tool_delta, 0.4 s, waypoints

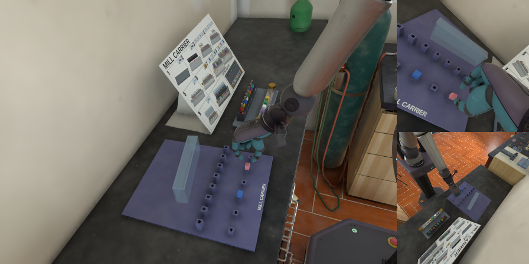R 63 598 519, 0 100 0, -95 0 32, 11, tips 16 28 124, 15 66 125, 6 43 74, -10 40 66, -22 39 60. Base. Camera 673, -9 68 73, 99 13 0

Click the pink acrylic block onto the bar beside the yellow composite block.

R498500532499500497499t500499500i500500500m500500500r500500500l501500499 B500500500
